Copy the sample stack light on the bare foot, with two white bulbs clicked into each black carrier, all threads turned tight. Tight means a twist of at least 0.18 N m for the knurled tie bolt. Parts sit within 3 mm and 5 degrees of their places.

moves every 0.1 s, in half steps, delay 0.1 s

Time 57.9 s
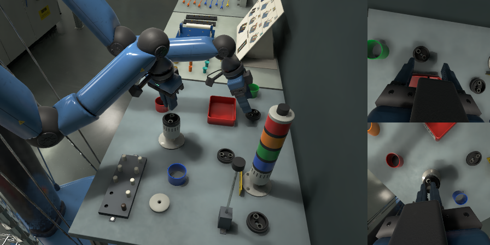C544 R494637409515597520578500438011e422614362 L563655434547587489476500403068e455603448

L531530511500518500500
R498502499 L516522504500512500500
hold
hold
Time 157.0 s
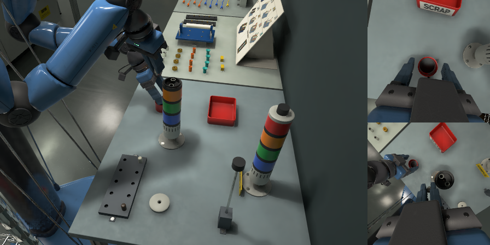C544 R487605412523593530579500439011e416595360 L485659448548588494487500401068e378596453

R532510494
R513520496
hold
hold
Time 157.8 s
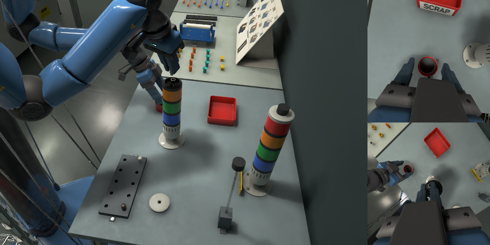C544 R495605411523593530579500439011e422593361 L485659448548588494487500401068e378596453

R504510501
R500514500
R498518501
R500518500
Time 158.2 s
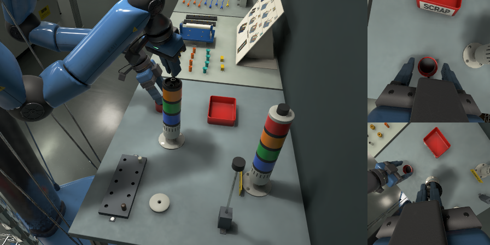C544 R496608411523593530579500439011e421593360 L485659448548588494487500401068e378596453

R500518500
R500516500
R500516500
R500520500
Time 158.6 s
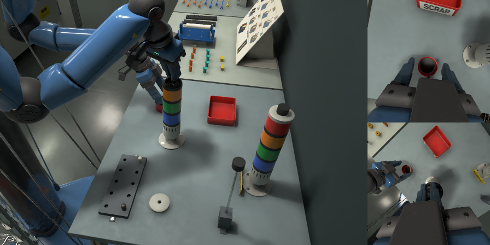C544 R496611411524592530579500439011e420593360 L485659448548588494487500401068e378596453

R500520500
hold
R500508500
R499498498
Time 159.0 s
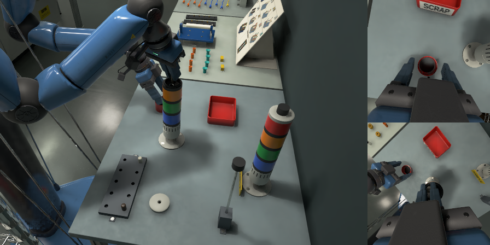C544 R496611411524592530579499439011e420594360 L485659448548588494487500401068e378596453

R500494500
hold
hold
R498498499
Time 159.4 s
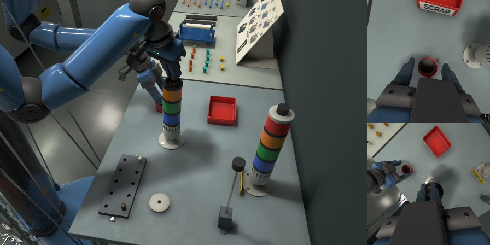C544 R496610411523593530579500439011e420593360 L485659448548588494487500401068e378596453

hold
hold
hold
R500504500
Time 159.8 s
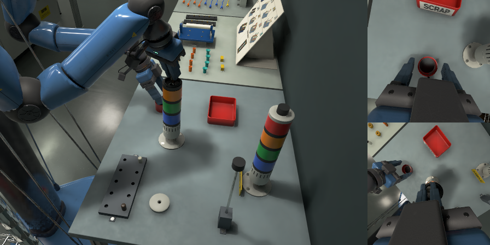C544 R496610411523593530579500439011e420593360 L485659448548588494487500401068e378596453

R500506500
hold
hold
hold
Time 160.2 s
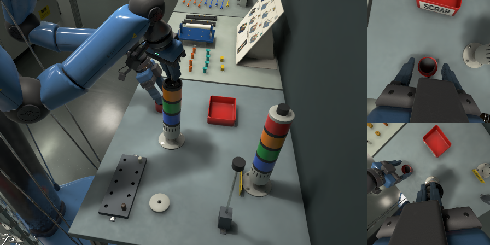C544 R496611411523593530579500439011e420593360 L485659448548588494487500401068e378596453

hold
hold
R500502500500500500517
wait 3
R500500500
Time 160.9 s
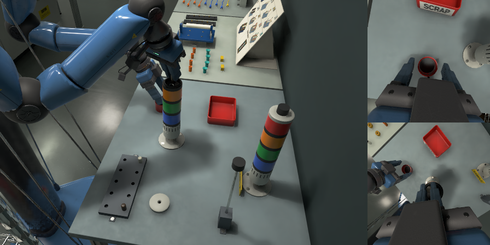C544 R496611411523593530579500439020e420594360 L485659448548588494487500401068e378596453

hold
R500486500
R500466500
R491464490
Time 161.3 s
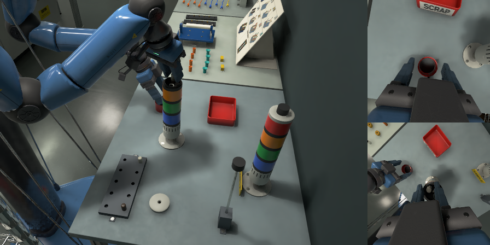C544 R496610411523593530579500439028e420593360 L485659448548588494487500401068e378596453

R477478472501502502500
R463500453501504502500
R450526440500504500500
R446546435500504500500
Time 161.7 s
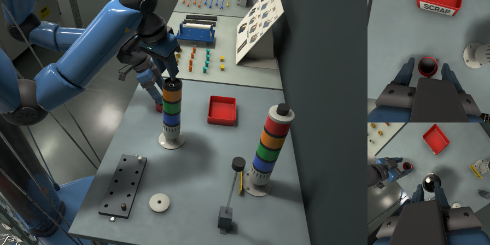C544 R491606405523593530578501438028e418595357 L485659448548588494487500401068e378596453

R450558438500506500500
R454568445498506501500
R460574452498504501500
R466580458500504500500
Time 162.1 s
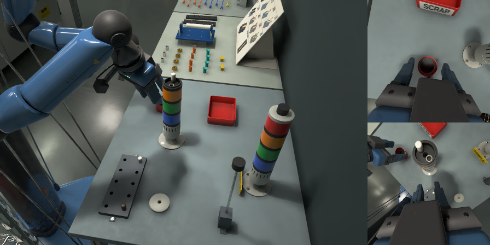C544 R480618392524593529576500435028e399599348 L485659448548588494487500401068e378596453

R470586465500506500500
R476590470
R480592475500504500500
R486590483500506500500
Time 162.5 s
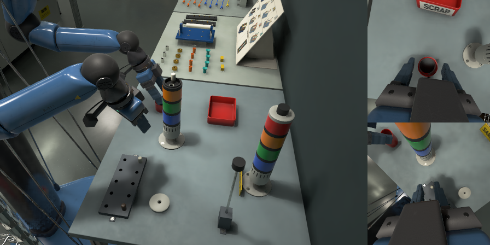C544 R474637383525593528574500432028e385599342 L485659448548588494487500401068e378596453

R491580490498506499500
R496564493
R497550497500502500500
R499532498
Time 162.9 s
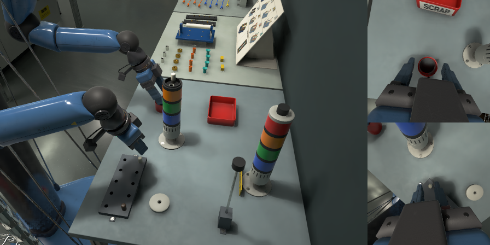C544 R471655381526593526571500430028e380598341 L485659448548588494487500401068e378596453

R500512500
hold
hold
R500518500
